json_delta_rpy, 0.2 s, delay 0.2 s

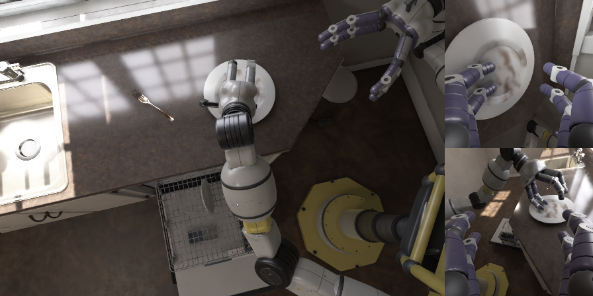R 598 -285 1133, 43 81 -40, 83 -53 -18, 202, tips 29 -117 235, 29 116 235, -29 116 235, -29 -116 235. L 893 -133 989, 24 -66 -71, 24 -66 71, 113, tips 29 70 234, 29 -68 235, -29 -70 235, -29 70 235. Camera 756 275 1892, 10 -19 -98, -89 -45 0

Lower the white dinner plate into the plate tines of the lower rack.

{"right": {"position": {"x": 0.1, "y": 0.1, "z": 0.0}}, "left": {"position": {"x": -13.6, "y": 29.5, "z": -0.3}, "grip": 0.58, "index": {"index_x": 0.0, "index_y": -1.2, "index_z": 0.0}}}
